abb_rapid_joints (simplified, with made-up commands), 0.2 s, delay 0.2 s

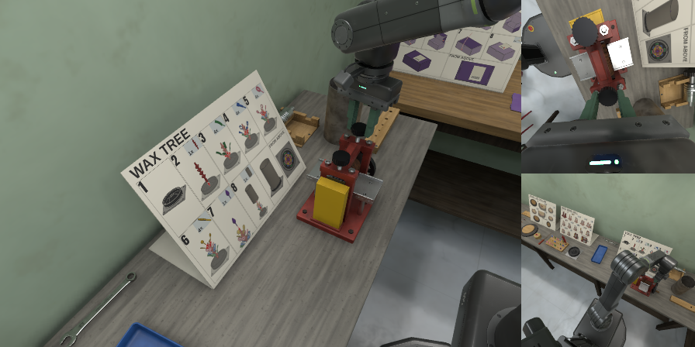R joints 22 29 88 0 63 81, 470 -235 204, 0 -1 -100, 98 -21 0, 33. Torso joints 454. Camera 326 355 626, 42 -59 -69, -84 -54 -5
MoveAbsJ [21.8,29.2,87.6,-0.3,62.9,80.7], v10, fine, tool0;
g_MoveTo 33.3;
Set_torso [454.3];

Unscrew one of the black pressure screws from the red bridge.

MoveAbsJ [21.9,29.1,87.5,0.1,63.0,25.9], v10, fine, tool0;
g_MoveTo 24.5;
